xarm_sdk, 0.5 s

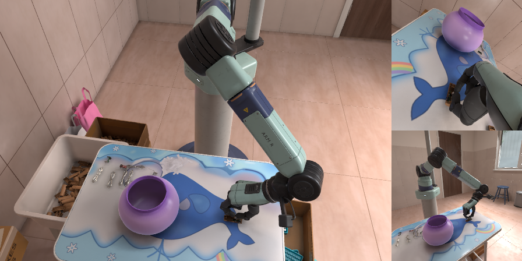R 320 478 16, 18 -6 -98, 60 -79 15, 0, tips 18 37 106, 19 53 108, 7 44 64, -10 42 57, -22 41 51. Camera 649 739 802, -40 -54 -74, -81 59 1
arm.set_servo_cartesian([319.9, 478.4, 15.9, 171.2, -6.1, 38.2])
arm.set_gripper_position(0)
arm.move_thumb(17.8, 37.3, 106.1)
arm.move_index(19.2, 53.3, 108.5)
arm.move_middle(6.6, 44.4, 63.7)
arm.move_ring(-10.0, 42.3, 57.1)
arm.move_little(-22.1, 41.4, 51.4)

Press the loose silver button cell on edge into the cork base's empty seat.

arm.set_servo_cartesian([319.9, 478.3, 12.8, 171.2, -6.1, 38.2])
arm.move_thumb(18.7, 42.0, 103.9)
arm.move_index(19.8, 49.9, 106.3)
arm.move_middle(6.6, 44.4, 64.0)
arm.move_ring(-10.1, 42.5, 57.0)
arm.move_little(-21.8, 41.4, 51.3)
